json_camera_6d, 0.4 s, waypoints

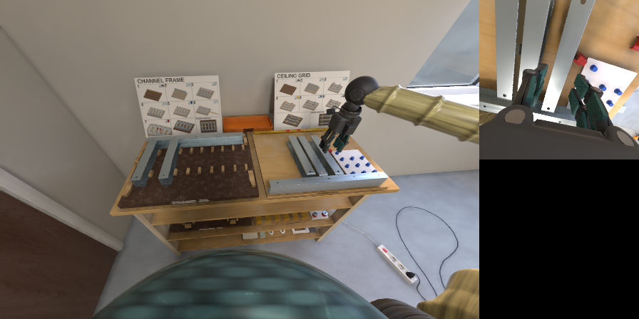R 386 -57 674, 0 70 72, 100 -7 6, 51. Base. Head 0 46. Camera 553, 0 -70 -72
{"arm": {"position": [0.386, -0.057, 0.674], "rotation": [-0.092, -0.712, 0.696, 0.996, -0.067, 0.063], "gripper": 0.051}, "base": [0.000, 0.000, 0.000], "head": [0.000, 0.800]}

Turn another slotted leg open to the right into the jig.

{"arm": {"position": [0.386, -0.025, 0.706], "rotation": [-0.090, -0.713, 0.696, 0.996, -0.063, 0.065], "gripper": 0.051}, "base": [0.000, 0.000, 0.001], "head": [0.000, 0.799]}
